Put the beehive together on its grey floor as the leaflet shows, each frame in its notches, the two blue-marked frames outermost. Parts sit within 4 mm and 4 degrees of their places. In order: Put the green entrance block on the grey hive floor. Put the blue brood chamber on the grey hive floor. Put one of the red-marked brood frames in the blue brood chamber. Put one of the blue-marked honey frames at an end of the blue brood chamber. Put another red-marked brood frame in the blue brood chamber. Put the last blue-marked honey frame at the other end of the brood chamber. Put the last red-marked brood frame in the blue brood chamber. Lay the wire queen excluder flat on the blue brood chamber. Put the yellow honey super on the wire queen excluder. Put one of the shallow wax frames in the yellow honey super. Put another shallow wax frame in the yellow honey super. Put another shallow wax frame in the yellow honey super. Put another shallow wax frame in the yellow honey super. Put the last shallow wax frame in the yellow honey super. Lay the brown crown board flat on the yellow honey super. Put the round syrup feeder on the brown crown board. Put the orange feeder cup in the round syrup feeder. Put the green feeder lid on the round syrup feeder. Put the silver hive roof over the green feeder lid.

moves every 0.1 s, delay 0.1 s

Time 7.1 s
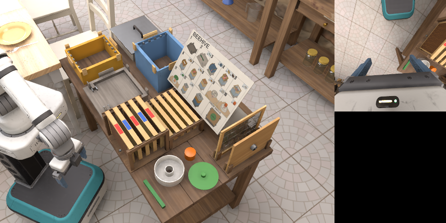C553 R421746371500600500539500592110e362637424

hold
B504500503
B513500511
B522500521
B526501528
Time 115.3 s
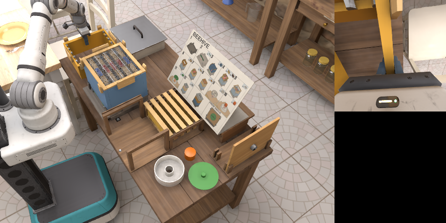C553 R380804611500600501448499585018e373687538

hold
hold
hold
R500497498497500498500
R500497497
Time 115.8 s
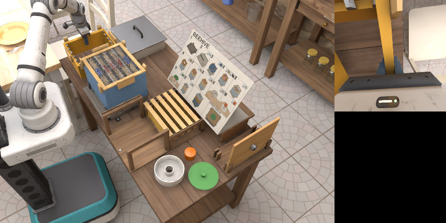C553 R380804611500600501448499585018e373687538

hold
hold
R501497499
hold
R500493499
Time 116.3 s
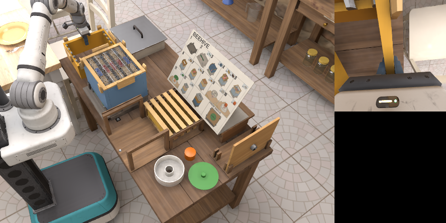C553 R380804611500600500448500585018e373687538

R500487499
R501474500
R502461501498502499500
R505450504498505499500
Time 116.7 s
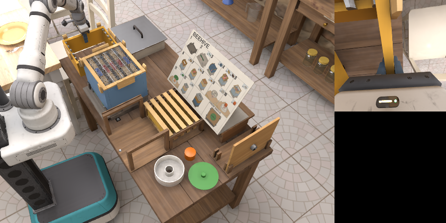C553 R381798611500600500448500585018e372685537

R507446507498507499500
R509445509498509498500
R511444510499511498500
R513444508499512499500
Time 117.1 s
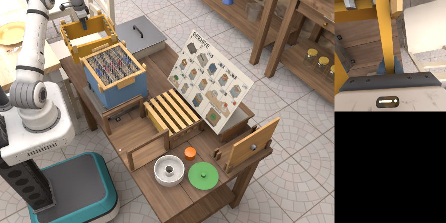C553 R384776615501600499459501591018e373677532

R516445507499513499500
R519447503498514499500
R522448498498515499500
R528453489499516499500
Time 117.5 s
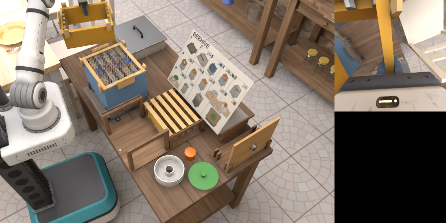C553 R390755617501600499478501597018e375673529

R533460479499518499500
R535470470498518499500
R536479463498518500500
R536487459497517500500
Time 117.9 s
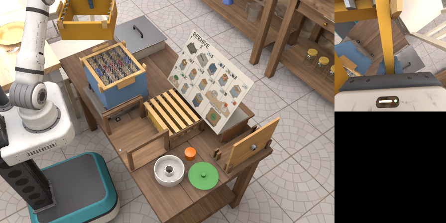C553 R404740608501600500504500600018e380664521

R536492456497517500500
R535495455497517500500
R535498455497517500500
R534499454497516500500
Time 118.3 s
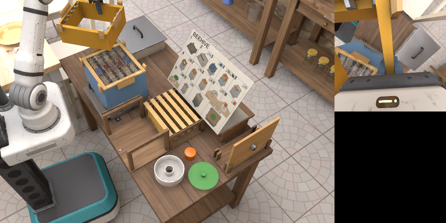C553 R419738591501600501530499596018e385654508

R534501455497516500500
R533501454497517501500
R533501454497517501500
R533502455497517501500
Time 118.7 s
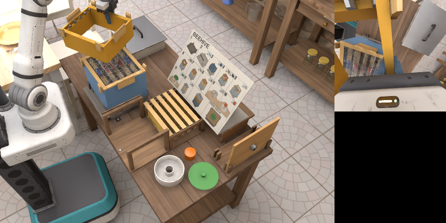C553 R433740572502600501552498585018e389648497

R532503455497517501500
R532503455497517502500
R533503454498517502500
R531501457498516501500
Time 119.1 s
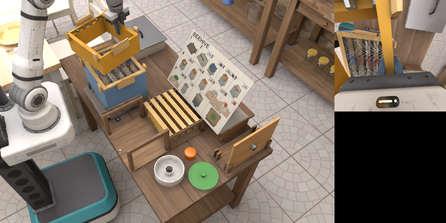C553 R447742554502600500572499570018e392645487

R526501462498514501500
R519500473498510502500
R510499484498505502500
R504498494498502502500
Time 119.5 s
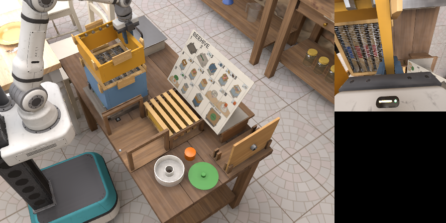C553 R457743540503600500583498556018e395643481

hold
R499498499498501503500
R499498499499500504500
hold
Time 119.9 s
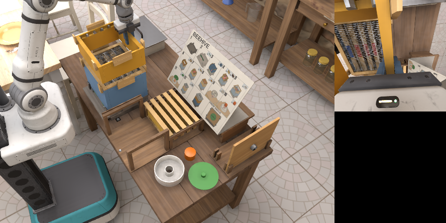C553 R457743539502600499584499554018e396643481

R499497499499500503500
hold
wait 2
R499497499499500503500
R499498499
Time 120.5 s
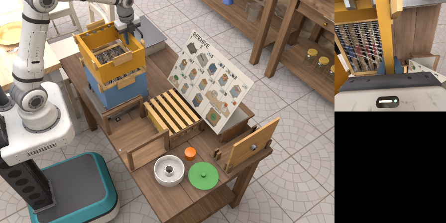C553 R457743539501600500584500555018e396643481

R499505499
R498512499
R498516499498500503500
R498516499
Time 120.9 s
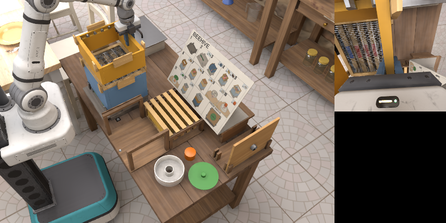C553 R457746539500600500584500554018e397644481

R499514498
R499511499
R499505499
hold
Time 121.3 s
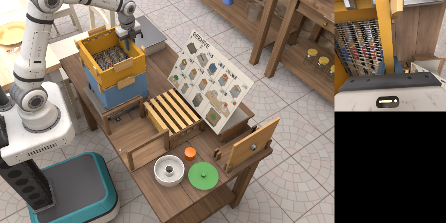C553 R457753539499600500584501555018e400646484

hold
R499500499500500500512
hold
hold
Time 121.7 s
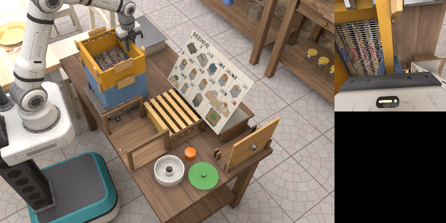C553 R457753539500600500584500555018e399646484

hold
hold
R499493499
R500483499
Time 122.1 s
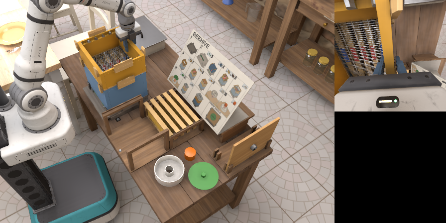C553 R457754539499600499584501555030e400646484

R500469500
R500460500
R501461497
R504468491
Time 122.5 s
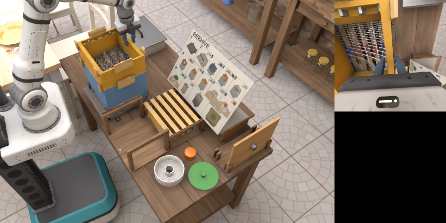C553 R457743539499600500584501555030e396643481

R512475478
R519478466500500500497
R524482456
R526486453
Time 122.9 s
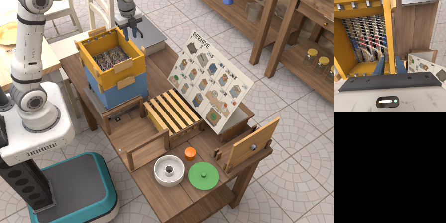C553 R461731530499600500584501555028e394641474

R528495452
R528504452
R526518455
R523530461
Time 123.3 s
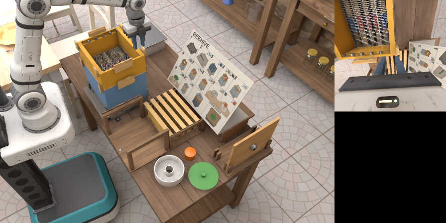C553 R472728510499600500584501555027e395639467

R520540466
R518545469
R516547471
R515548472
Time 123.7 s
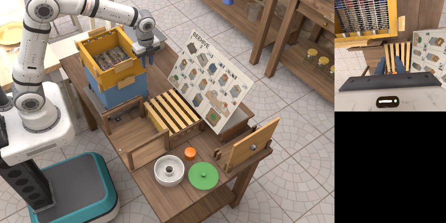C553 R481743495499600500584501555027e404642465

R512549473
R509549474
R505550476
R502551477
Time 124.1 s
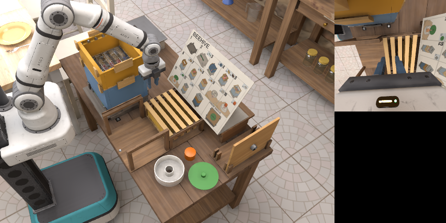C553 R486764484499600500584501555027e415648464

R498547481
R495539485
R495524491
R497511495
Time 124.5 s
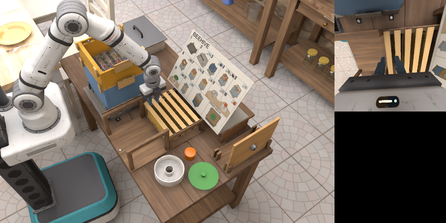C553 R485783476499600500584501555027e425655463

hold
R499500500
R500500500
R500500500
hold
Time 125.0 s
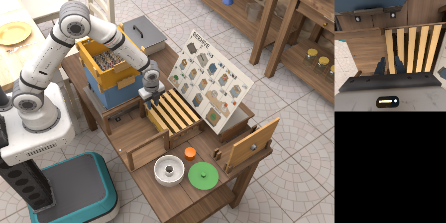C553 R485786475500600500584501555027e426656462

hold
hold
hold
R500500501
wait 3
R502503497
R504508493
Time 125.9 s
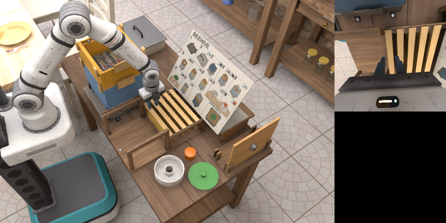C553 R485786475500600500584501555027e426656463

R509515486
R512520482
R512521483
R508519488500500499500
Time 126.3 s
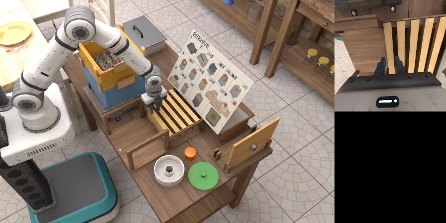C553 R488792470499600500584501555027e431660460

R504515494
R501511498
R500507500
hold
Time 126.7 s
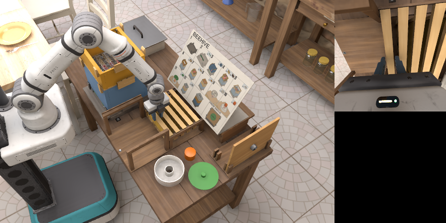C553 R490799467500600500584500555027e436664459

hold
R500499500500500500483
hold
hold
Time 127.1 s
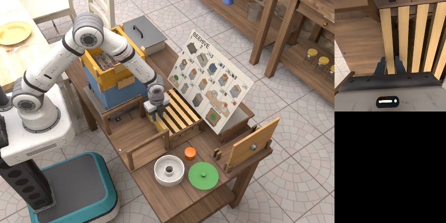C553 R490799467500600500584500555026e436664459

hold
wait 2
R499493500
R499483500
R500467500
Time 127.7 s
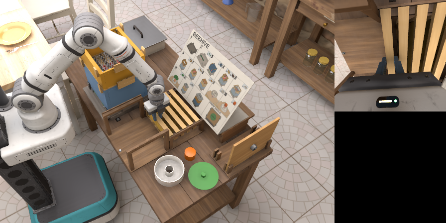C553 R490799467500600500584500555021e436664459

R500455500
R500448500
R500447501
R504447506
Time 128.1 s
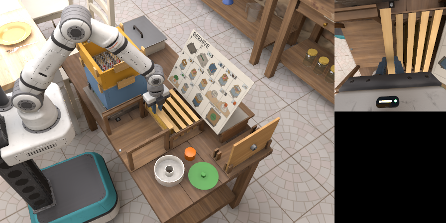C553 R490782467500600500584500555021e426655458

R507447511
R508447515
R507446516
R505445516
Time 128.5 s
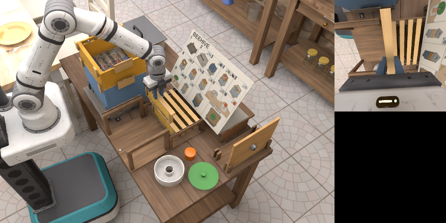C553 R492760471500600500584500555021e416648458

R503445516
R499445516
R494446516
R488447516
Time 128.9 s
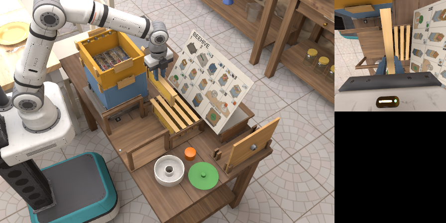C553 R494737477500600500584500555021e408644459

R482448516
R475452517
R468458519
R460467521
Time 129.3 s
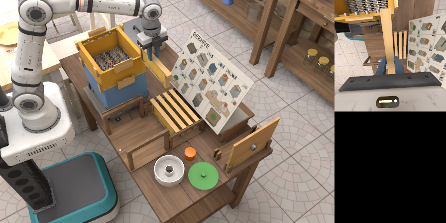C553 R487716484500600500584500555021e398639459

R454475522
R451483522
R449490522
R448497522
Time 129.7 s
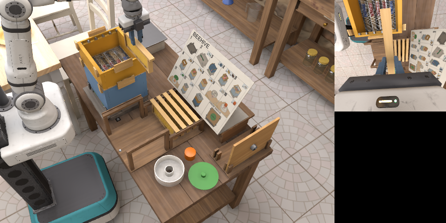C553 R469704494501600500584500555021e383635458

R447501522
R446504522
R447506521
R447508521
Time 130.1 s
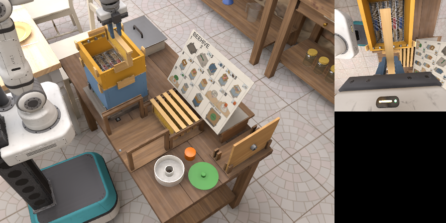C553 R447704503501600499584500555021e369633453

R448509521
R453508518
R460507515
R475505510
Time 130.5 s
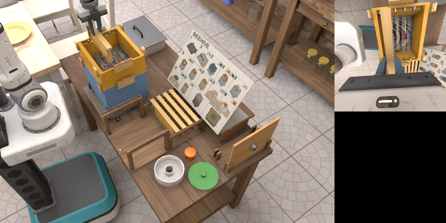C553 R426707512501600499584500555021e361632447

R488503505
R497501502
hold
hold
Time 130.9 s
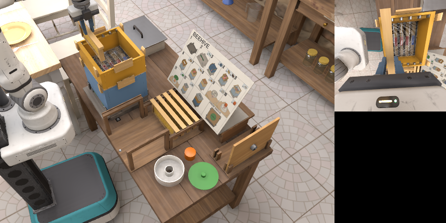C553 R419708514500600500584500555021e359633445

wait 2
R500506500
R499513500
R500526501
R500536502
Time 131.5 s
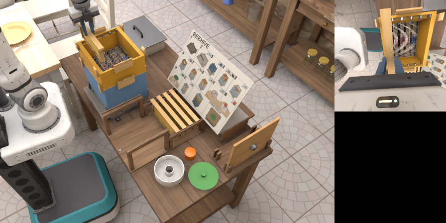C553 R419711514500600500584500555021e360633445

R500545502501500501500
R499545501502500501500
R499538501503500502500
R499528501503500501500
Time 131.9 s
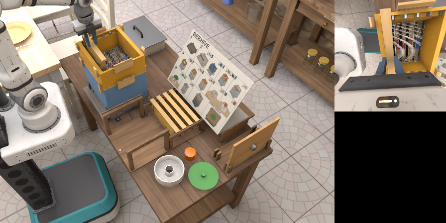C553 R419728515499600501584501555021e364632450

R500519501
R500513500
R501508498
R502505497
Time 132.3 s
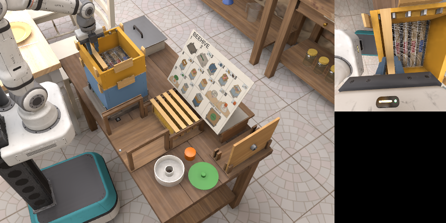C553 R419737516498600503584500555021e366632453

R501503498498500499500
R500503500497500498500
R500502501497500498500
hold
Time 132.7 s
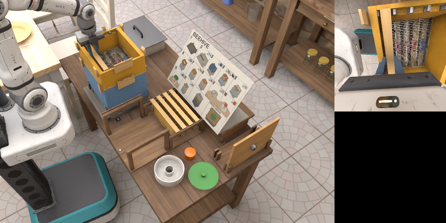C553 R419739515499600501584500555021e367633454

hold
hold
R500500500500500500510
R500500500500500500507
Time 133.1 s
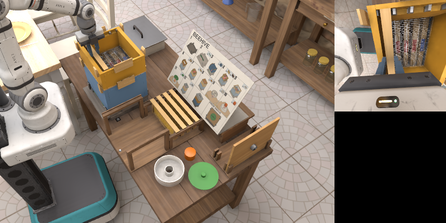C553 R419740515500600500584500555021e367633454

hold
hold
R500496499
R500489499
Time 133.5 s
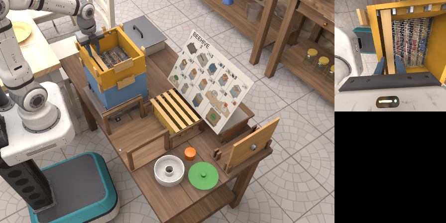C553 R419740515500600500584500555028e367633454

R501483499
R503482498
R512484492
R525486484
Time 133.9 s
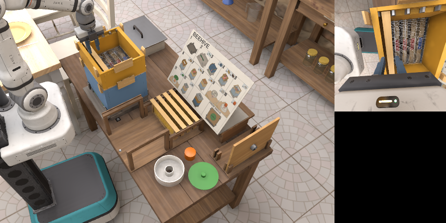C553 R420733514500600500584500555028e365632452

R537488477
R544489473
R548491471
R550493470
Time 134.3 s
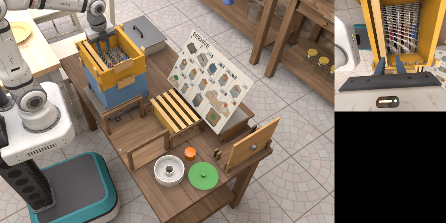C553 R435728504500600500584500555028e366632452

R550498471
R550505473
R549516476
R547526479
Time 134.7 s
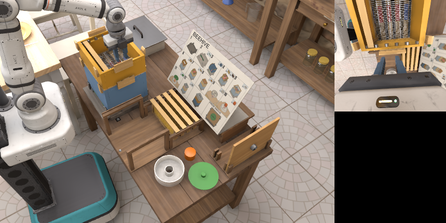C553 R456728492500600500584500555028e376633455

R543536483
R538542487
R534546490
R532548492
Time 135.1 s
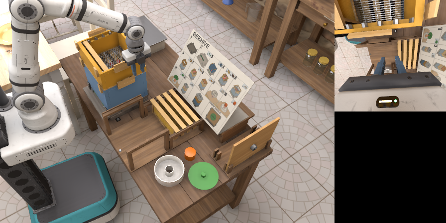C553 R473743485499600500584500555028e393638459

R529550492
R527552493
R525553495
R522554496
